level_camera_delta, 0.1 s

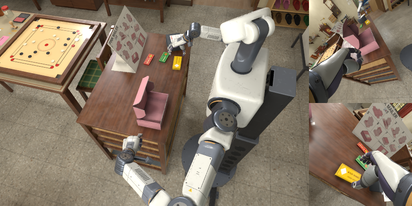R 92 1038 1067, 0 100 0, -99 0 17, 80, tips 15 -1 124, 21 94 125, 4 94 125, -12 95 122, -28 96 107. L -151 998 372, 3 98 17, -6 17 -98, 0, tips 33 -78 95, 29 -110 122, 5 -40 64, -10 -37 59, -22 -38 54. Base. Camera 1965, -5 84 54, 100 7 0

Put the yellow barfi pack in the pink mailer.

R500544500500500500499t499501500i500500500m500500500r500500500l500500500 L500500500t500501501i501500500m500500500r500500500l500500500 B500500500
